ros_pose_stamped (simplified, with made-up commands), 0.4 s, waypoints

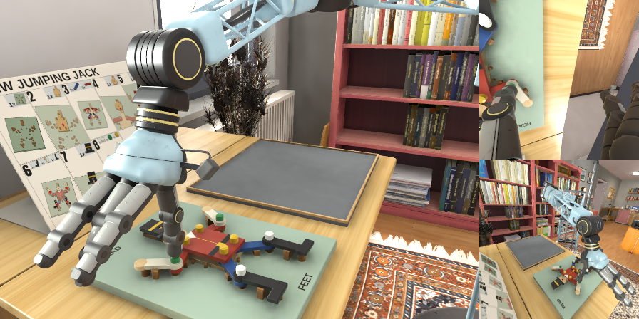R 948 98 108, 25 26 -93, 64 68 36, 152, tips 0 -91 177, 30 124 157, 0 90 178, -30 124 157. Base. Camera 931 579 421, -25 -90 -35, -96 28 -1
pose: {position: {x: 0.9476, y: 0.0981, z: 0.1077}, orientation: {x: 0.362, y: 0.914, z: 0.170, w: 0.068}}
gripper: {position: 0.1523}
thumb: {thumb_x: 0.0000, thumb_y: -0.0912, thumb_z: 0.1766}
index: {index_x: 0.0303, index_y: 0.1245, index_z: 0.1568}
middle: {middle_x: 0.0000, middle_y: 0.0902, middle_z: 0.1782}
ring: {ring_x: -0.0303, ring_y: 0.1244, ring_z: 0.1570}
base: {forward: 0.0000, left: 0.0000, turn_left: 0.000}

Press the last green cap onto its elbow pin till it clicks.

pose: {position: {x: 0.9082, y: 0.1254, z: 0.1295}, orientation: {x: 0.362, y: 0.909, z: 0.192, w: 0.077}}
gripper: {position: 0.1522}
thumb: {thumb_x: 0.0000, thumb_y: -0.0928, thumb_z: 0.1761}
index: {index_x: 0.0303, index_y: 0.1230, index_z: 0.1577}
middle: {middle_x: 0.0000, middle_y: 0.0898, middle_z: 0.1785}
ring: {ring_x: -0.0303, ring_y: 0.1235, ring_z: 0.1580}
base: {forward: 0.0001, left: 0.0000, turn_left: -0.001}
